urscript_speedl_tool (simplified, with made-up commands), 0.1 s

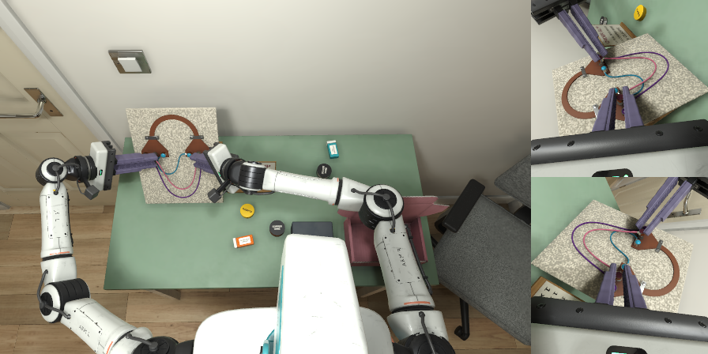R -195 988 459, -64 62 45, -36 -76 53, 14. L -325 988 457, 73 56 39, -31 78 -55, 14. Base. Camera 1165, 0 92 38, 100 0 0

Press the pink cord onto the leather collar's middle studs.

right: speedl(in_tool([-0.016, 0.003, 0.014, 0.00, 0.00, 0.00]), a=5)
right: rq_move(254)
left: speedl(in_tool([-0.021, -0.002, 0.018, 0.00, 0.00, 0.00]), a=5)
left: rq_move(255)
set_base([0.000, 0.000, 0.00])
